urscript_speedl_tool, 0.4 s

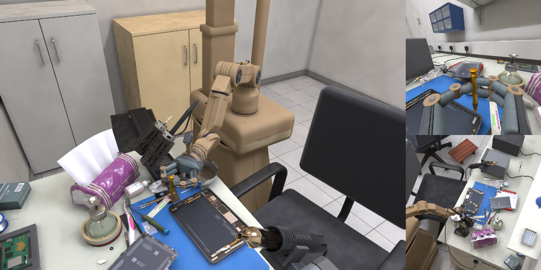R -77 494 516, -41 -1 -91, -91 0 41, 2, tips 0 -7 107, 10 9 110, -10 9 110. Camera 1337, 0 55 83, 100 0 0

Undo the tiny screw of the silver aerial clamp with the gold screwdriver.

speedl(in_tool([-0.003, 0.001, -0.002, 0.12, 0.00, 0.01]), a=5)
rq_move(255)
set_thumb([0.000, 0.000, 0.000])
set_index([0.000, 0.000, 0.000])
set_middle([0.000, 0.000, 0.000])
